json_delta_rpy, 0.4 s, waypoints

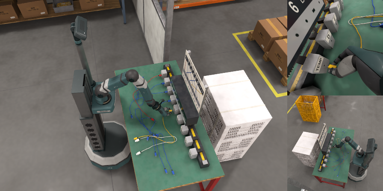R 639 -65 37, 71 48 -52, 17 -82 -54, 3, tips 17 34 125, 17 57 126, 6 46 62. Base. Camera 353 -1260 1874, 3 60 -80, 100 -7 -2

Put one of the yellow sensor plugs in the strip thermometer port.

{"arm": {"position": {"x": 5.9, "y": 0.6, "z": -0.9}, "rotation": {"roll": -1.1, "pitch": -1.0, "yaw": 1.0}, "grip": 0.00, "thumb": {"thumb_x": 2.0, "thumb_y": 15.1, "thumb_z": -4.5}, "index": {"index_x": 2.2, "index_y": -16.1, "index_z": -6.1}, "middle": {"middle_x": 0.0, "middle_y": 0.1, "middle_z": 0.0}}, "base": {"forward": 0.4, "left": 0.0, "turn_left": 0.0}}
